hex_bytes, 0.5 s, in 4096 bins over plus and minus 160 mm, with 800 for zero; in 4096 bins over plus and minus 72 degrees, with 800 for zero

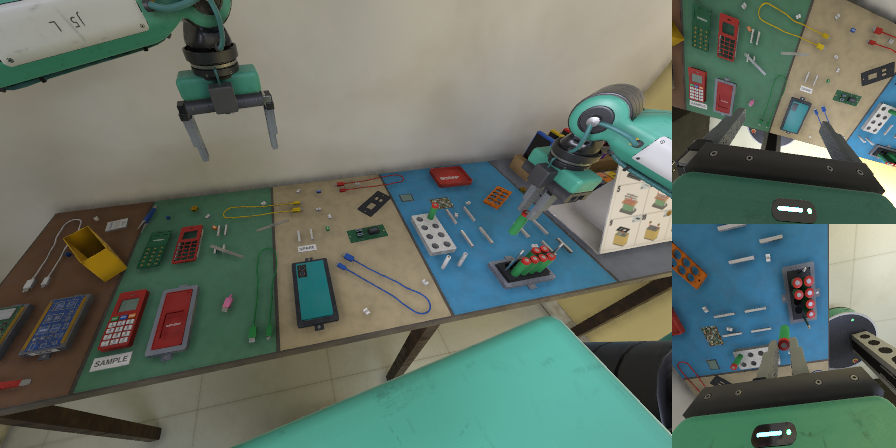R 414 380 398, -1 100 1, 20 1 -98, 17. L -172 239 414, 0 100 0, 94 0 33, 110. Base. Camera 559, 0 73 68, 100 0 0

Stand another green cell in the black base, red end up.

96F9B7AC580380B80EFFF8057FD803800800800000800800800
